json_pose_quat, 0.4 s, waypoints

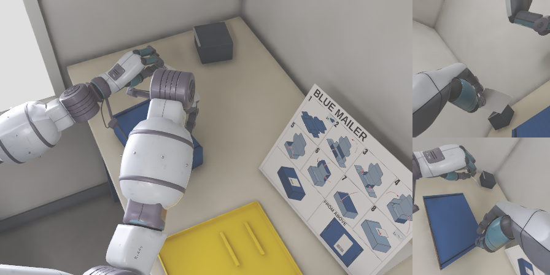R 733 -53 158, -13 -9 -99, 82 55 -16, 10, tips 22 43 154, 30 73 155, 6 73 155. L 809 186 172, 85 21 -49, -52 9 -85, 0, tips 22 -52 152, 29 -71 154, 6 -66 154. Base. Camera 290 -752 1141, 38 51 -77, 80 -60 0
{"right": {"position": [0.733, -0.053, 0.158], "rotation": [0.037, -0.467, -0.881, 0.071], "gripper": 0.010, "thumb": [0.022, 0.043, 0.154], "index": [0.030, 0.073, 0.155], "middle": [0.006, 0.073, 0.155]}, "left": {"position": [0.809, 0.186, 0.172], "rotation": [0.428, -0.621, 0.600, -0.268], "gripper": 0.000, "thumb": [0.022, -0.052, 0.152], "index": [0.029, -0.071, 0.154], "middle": [0.006, -0.066, 0.154]}, "base": [0.000, 0.000, 0.000]}

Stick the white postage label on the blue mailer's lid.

{"right": {"position": [0.733, -0.052, 0.157], "index": [0.030, 0.074, 0.155]}, "left": {"position": [0.726, 0.121, 0.173], "rotation": [0.442, -0.648, 0.569, -0.247], "thumb": [0.022, -0.058, 0.150], "index": [0.030, -0.068, 0.152], "middle": [0.006, -0.063, 0.153]}}
